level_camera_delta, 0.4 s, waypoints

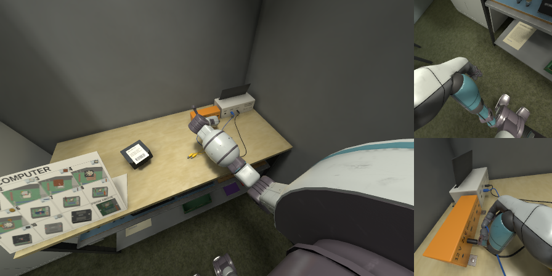R 3 656 707, -27 75 60, 95 8 32, 0, tips 24 45 132, 28 65 135, 9 55 81. L -233 844 -151, 47 88 7, 88 -47 6, 119, tips 21 14 152, 30 -130 154, 6 -130 154. Base. Head -31 49. Camera 1495, 0 76 66, 100 0 0

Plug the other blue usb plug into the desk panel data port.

R504506493499500499500t500502499i500498499m500500500 Lt500500500i500500500m500500500 B500500500
